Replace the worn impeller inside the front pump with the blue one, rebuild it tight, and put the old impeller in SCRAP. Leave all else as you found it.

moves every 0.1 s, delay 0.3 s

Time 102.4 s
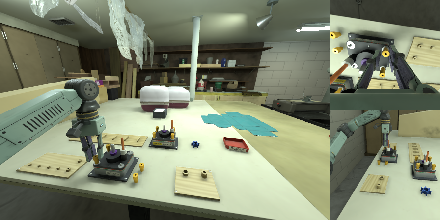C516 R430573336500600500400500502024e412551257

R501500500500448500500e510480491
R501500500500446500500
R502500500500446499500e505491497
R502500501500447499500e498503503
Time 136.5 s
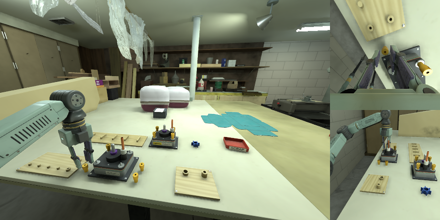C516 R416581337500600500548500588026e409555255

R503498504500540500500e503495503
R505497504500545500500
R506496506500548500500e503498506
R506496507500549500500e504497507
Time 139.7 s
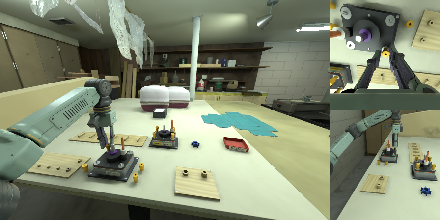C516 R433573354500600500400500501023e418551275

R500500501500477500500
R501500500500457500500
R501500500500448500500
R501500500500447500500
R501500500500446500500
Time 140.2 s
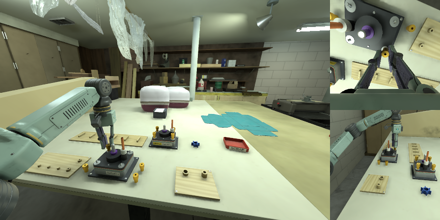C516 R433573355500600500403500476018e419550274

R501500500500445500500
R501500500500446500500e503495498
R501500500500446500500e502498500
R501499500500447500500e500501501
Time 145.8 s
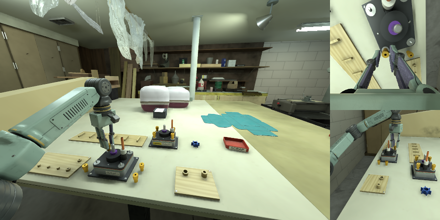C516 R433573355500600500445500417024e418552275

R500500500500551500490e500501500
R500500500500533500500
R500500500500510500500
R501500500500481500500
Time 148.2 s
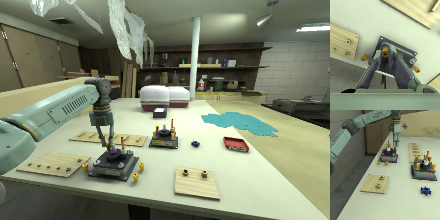C516 R432572354500600500593500536017e422543271

R502500501501445500500e500502500
R502500501501446500500e500501500
R502500501500445499500e499501501
R502500501500445499500e499501500
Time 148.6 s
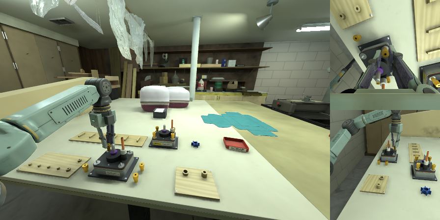C516 R432572354500600500537500593017e421544271

R502500501501445500500
R501500501500446500500
R501500501500450500500e504493497
R501500501500468500500
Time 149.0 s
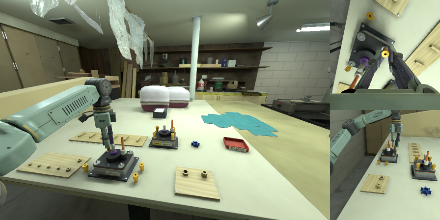C516 R433572354500600500455500590017e421544271

R501500500500489500500
hold
hold
R501500501501501500510
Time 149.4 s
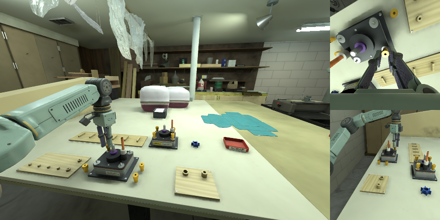C516 R433573354500600500414500550017e423541270

R501500501500506500506
R500500500500525500500
R499500500500544500500
R499500500500552500500
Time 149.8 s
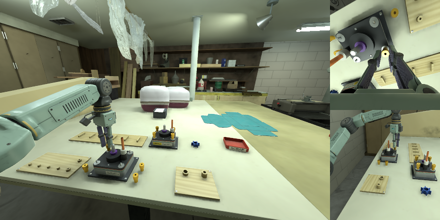C516 R433572355500600500414499551022e423541270

R500500500500554500500
R501500500500555500500e494516508
R500500500500555500500
R500501500500554500500
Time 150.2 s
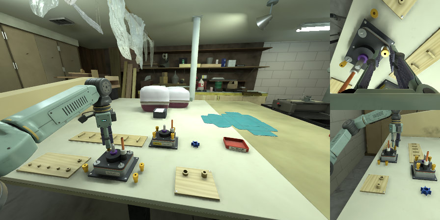C516 R433572355500600500462500592024e421544271

R500500500500554501500
R500500500500555501500
R500500500500554500500e499503502
R500500500500553500500e500499500
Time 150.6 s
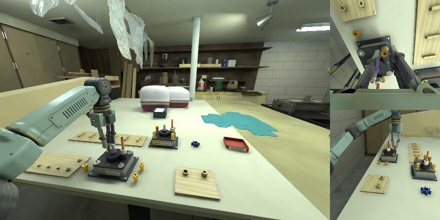C516 R433572355500600500542500591024e419550274

R500500500500553500500e501498500
R500500500500554500500e500500500
R500500500500555500500e500499500
R500500500500554501500e500499500
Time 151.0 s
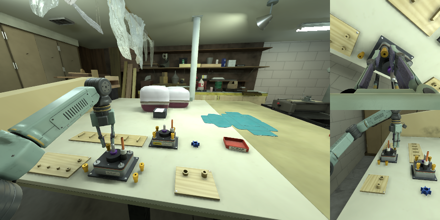C516 R433572355500600500595500532024e418552275

R500500500500554501500e500500500
R500500500500553500500e500500500
R500500500500554500500e500500500
R500500500500555500500e500500500
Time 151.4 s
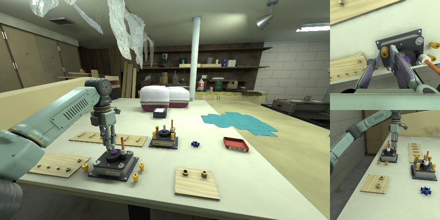C516 R433572355500600500587501451024e418552275

R500500500500554500500e500500500
R500500500500555500500e500500499
R500500500500553500500e500500499
R500500500500554500500e500501501
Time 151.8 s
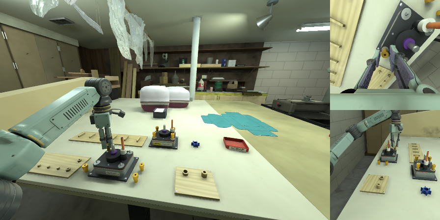C516 R433572355500600500524500403024e418552275

R500500500500554500500e500500500
R500500500500553501500e500500500
R500500500500553501500e501499500
R500500500500555500500e500500500
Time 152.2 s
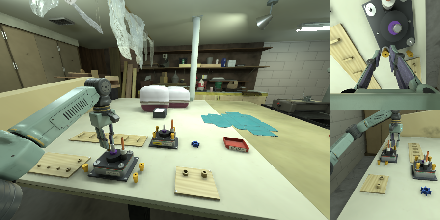C516 R433572355500600500444501417024e418552275

R500500500500550500490e500500500
R500500500500533500500
R501500500500511500500
R501499500500481500500
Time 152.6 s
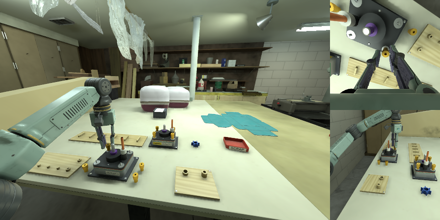C516 R433572355500600500402500482024e418552275

R501499500500457500500
R501499500500448500494e505486494
R501499500500445500500
R501499500500445500500
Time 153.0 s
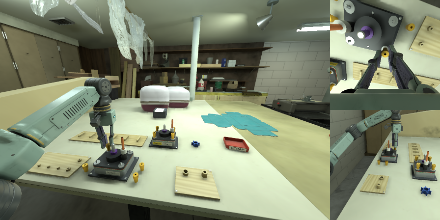C516 R433572355500600500402500480018e418552275

R501499500500445500500
R501499500500446500500
R501499501500445499500e502496499
R501499501500445499500e500499500
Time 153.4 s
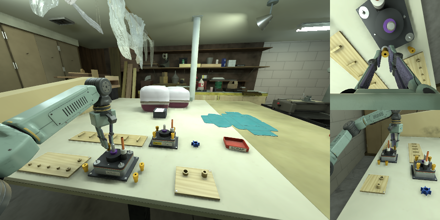C516 R433572355500600500448500415018e420546272

R502499501500445500500e500501501
R502499500500445500500
R501499500501445500500e499501500
R501499500501446500500
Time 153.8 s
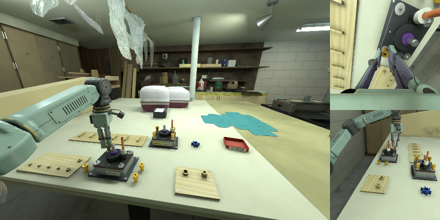C516 R432572355500600500528500404018e421544271

R501499500500445500500e499502501
R502499501500446500500
R502499500501446500500e499502501
R501499500501445500500
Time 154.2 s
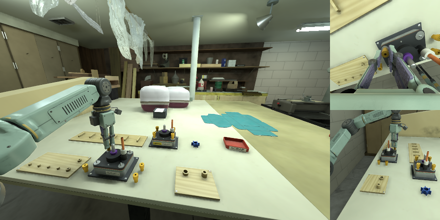C516 R432572354499600500590500456018e422543271

R501499500500446499500e499502501
R501499500500445499500
R502499500500446500500e500500500
R502499500501446500500e500501500
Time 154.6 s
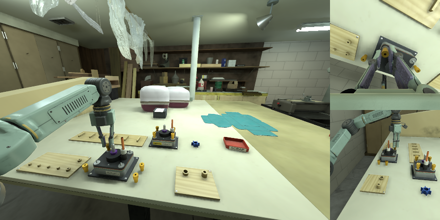C516 R432572354499600500593501536018e422543271

R502499500500446500500e500502501
R501499500500446500500e500501501
R501499500500446500500e499501501
R501499500500445500500e500500500
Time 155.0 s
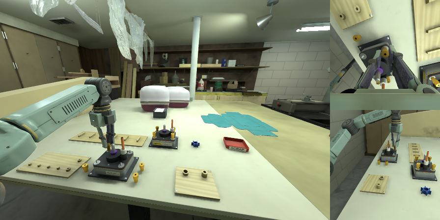C516 R433572354500600500536500593018e422543271

R502499500501446500500
R502499500501446500500
R501499500500450500500e504494498
R501499500500468499500
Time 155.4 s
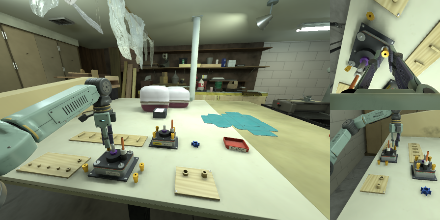C516 R433572354500600500456500590018e421544271

hold
hold
R501499500500500500500
hold
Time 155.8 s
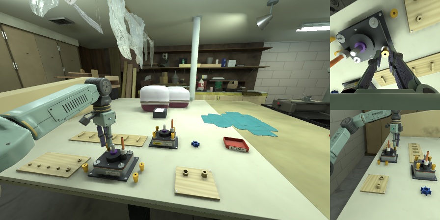C516 R433572354500600500413500550018e423541270

hold
R501499500500502500510
R501499500500507500506
R501499500500525500500
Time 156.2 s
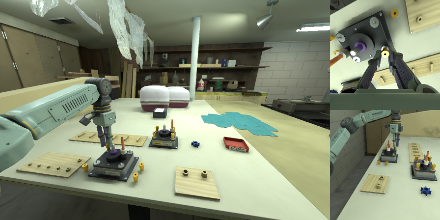C516 R433572354500600500413500549018e423540269

R500500500500544500500
R499501501500552500500
R500501500500555500500
R500500500500555500500
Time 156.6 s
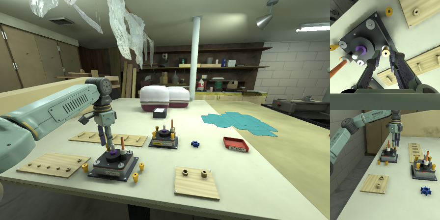C516 R433572355500600500428499570024e422541270

R500500500499554500500
R500500500499553500500e496514509
R500500500500554500500
R500501500500554500500e498506503
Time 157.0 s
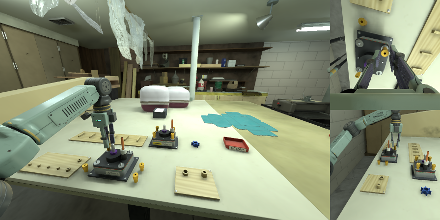C516 R433572355500600500503500600024e420547273

R500500500500553501500
R500500500500554500500e500500500
R500500500500553500500e500499498
R500500500500553500500e500499499
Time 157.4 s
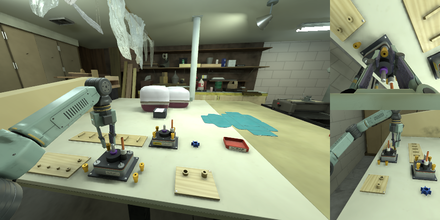C516 R433572355500600500575500566024e418552275

R500500500500554500500e500500500
R500500500500554500500e500500500
R500500500500554500500e500500500
R500500500500553500500e500500500
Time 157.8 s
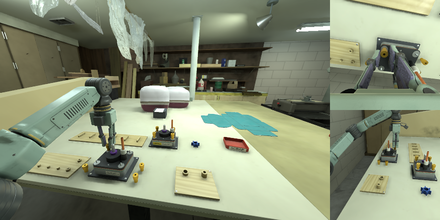C516 R433572355500600500600500490024e418552275

R500500500500554500500e500500500
R500500500500555500500e500500500
R500500500500553500500e500500500
R500500500500554500500e500500500
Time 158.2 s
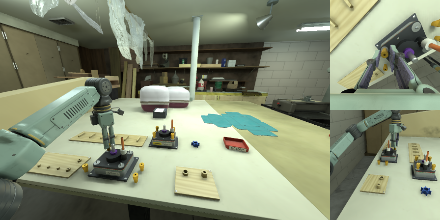C516 R433572355500600500560500420024e418552275

R500500500500555500500e500500500
R500500500500553500500e500500500
R500500500500553500500e500499500
R500500500500555500500e500499500
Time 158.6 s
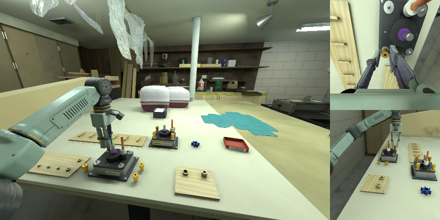C516 R433572355500600500483500402024e418552275

R500500500500554500500e500500500
R500500500500554500500e500500500
R500500500500550500490e500501500
R500500500500533501500
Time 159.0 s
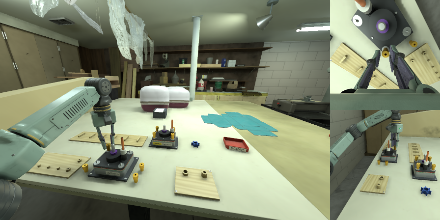C516 R433572355500600500416500446024e418552275

R500500500500510501500
R502499500500481500500
R502499500500457500500
R502499501500447500494e505487493
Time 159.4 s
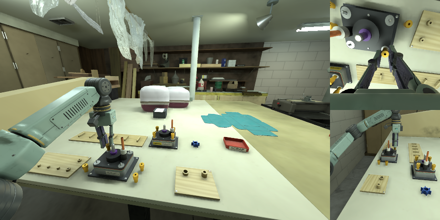C516 R433572355500600500400500502018e418552275

R501499501500445499500
R501499501500444499500
R502499501500445500500
R502499500501443500500
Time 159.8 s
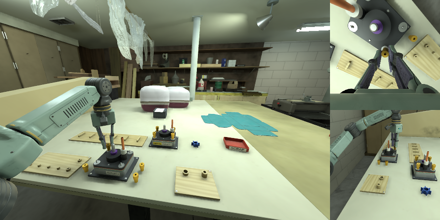C516 R433572355500600500418500443018e419549274

R501499501501445500500e502495497
R501499501500444500500e501499500
R502499501500445500500e500501501
R502499501501445500500e500499500
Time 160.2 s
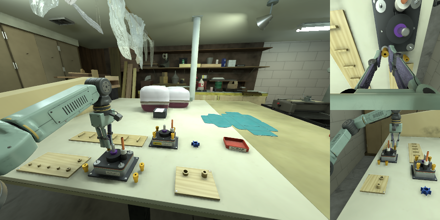C516 R432572355500600500486500401017e421544271

R501499501501444500500e500501500
R501499501501443500500
R501499501501444500500e500500500
R501499501501444500500
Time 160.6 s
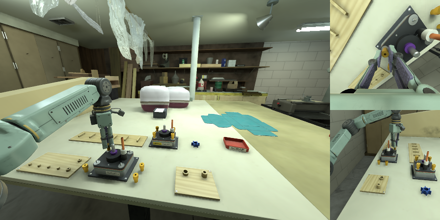C516 R432572355499600500563500422017e421544271

R501499501501444500500e499502501
R501499500501444500500
R501499500500443499500e499502501
R501499500500444500500
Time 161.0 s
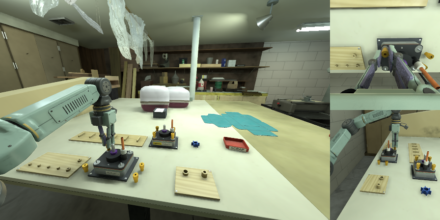C516 R432572354499600500600501494017e422543271

R501499500501446500500e499501501
R501499500501445500500
R501499500500445499500e500501501
R501499500500446500500e499502501
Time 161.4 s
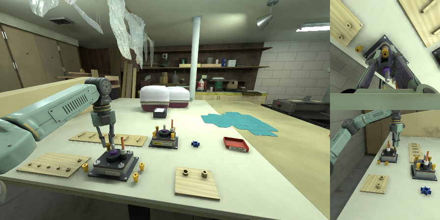C516 R433572354499600500571501570017e422543271

R502499500500447500500e499501501
R502499500500446500500e500500500
R502499500500445500500
R501499500500445500500e505491496
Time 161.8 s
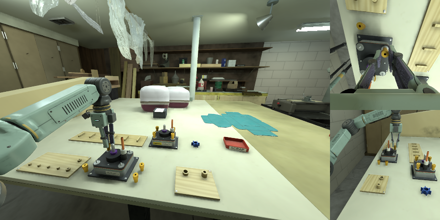C516 R433572354500600500496500600017e422543271

R501499500500450500500e503495498
R501499500500468500500
hold
hold
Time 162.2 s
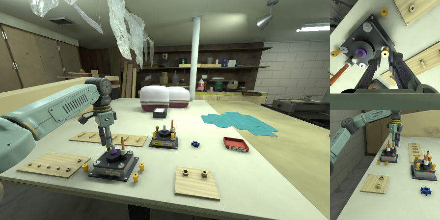C516 R433572354500600500424500565017e423541270

hold
R502499500500502500510
R501499500500506500506
R501499500500525500500
R500500501500544500500
